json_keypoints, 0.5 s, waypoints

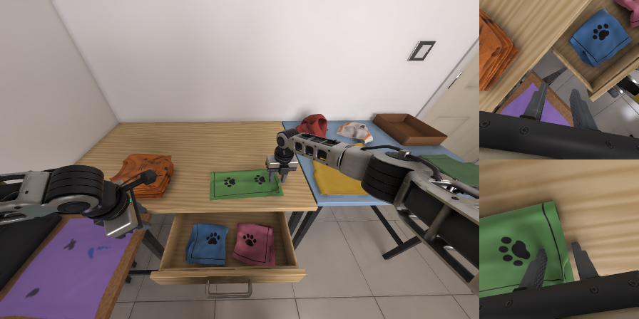R 569 -158 813, -1 3 -100, 7 -100 -3, 41. L 338 259 923, 27 0 -96, -82 -52 -23, 36. Base. Head 0 42. Camera 123 0 1329, 74 0 -67, 0 -100 0
{"right": {"points": [569.3, -161.2, 932.9, 566.6, -127.6, 813.7, 570.6, -188.3, 812.1]}, "left": {"points": [305.9, 258.5, 1038.8, 314.6, 244.2, 916.6, 361.0, 273.6, 929.5]}, "base": [0.0, 0.0, 0.000], "head": [-0.001, 0.732]}

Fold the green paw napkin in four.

{"right": {"points": [569.3, -160.9, 931.9, 567.0, -132.1, 812.7, 570.3, -182.9, 811.2]}, "left": {"points": [306.1, 258.4, 1038.9, 314.7, 244.1, 916.7, 361.1, 273.5, 929.6]}, "base": [-0.1, 0.0, 0.000], "head": [-0.003, 0.732]}
